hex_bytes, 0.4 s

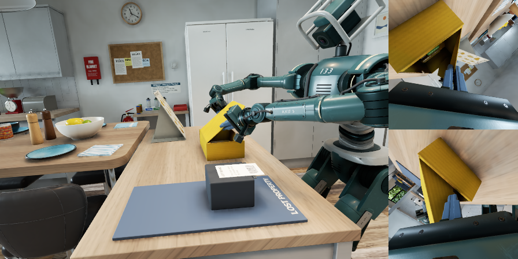R 121 222 1072, 3 67 -74, 51 62 59, 0. L 108 195 855, -49 36 79, -62 -79 -3, 5. Base. Camera 328, -1 23 97, 100 6 0

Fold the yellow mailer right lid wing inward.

7F07DF766800800800FFF8007FC7FC7EF809808FFF800800800
